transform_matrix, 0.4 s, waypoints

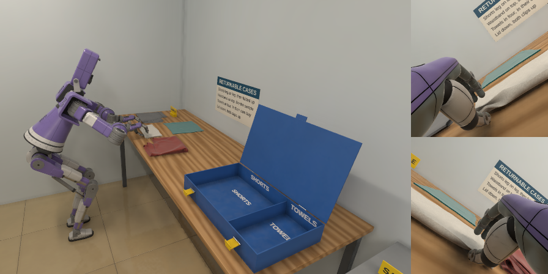R 543 -107 32, 65 -1 -76, 76 2 65, 27, tips 15 26 124, 21 68 126, 4 68 125, -13 68 121. L 545 80 32, 65 0 -76, -76 4 -65, 27, tips 15 -26 124, 21 -68 125, 4 -68 126, -13 -68 121. Base. Camera -33 -1996 789, 48 80 -37, 87 -50 6
right matrix: -0.007 0.762 0.648 0.543 1.000 0.018 -0.009 -0.107 -0.019 0.648 -0.761 0.032; gripper: 0.027; thumb: 0.015 0.026 0.124; index: 0.021 0.068 0.126; middle: 0.004 0.068 0.125; ring: -0.013 0.068 0.121
left matrix: -0.033 -0.763 0.646 0.545 -0.999 0.039 -0.004 0.080 -0.022 -0.646 -0.763 0.032; gripper: 0.027; thumb: 0.015 -0.026 0.124; index: 0.021 -0.068 0.125; middle: 0.004 -0.068 0.126; ring: -0.013 -0.068 0.121
base: 0.000 0.000 0.000

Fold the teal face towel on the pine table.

right matrix: -0.009 0.774 0.633 0.524 1.000 0.020 -0.011 -0.107 -0.021 0.633 -0.774 0.034; gripper: 0.034; thumb: 0.015 0.023 0.125; index: 0.021 0.071 0.126; middle: 0.004 0.071 0.125; ring: -0.013 0.072 0.121
left matrix: -0.029 -0.775 0.631 0.526 -0.999 0.035 -0.003 0.080 -0.020 -0.631 -0.776 0.034; gripper: 0.035; thumb: 0.015 -0.022 0.124; index: 0.021 -0.072 0.125; middle: 0.004 -0.072 0.126; ring: -0.013 -0.072 0.121
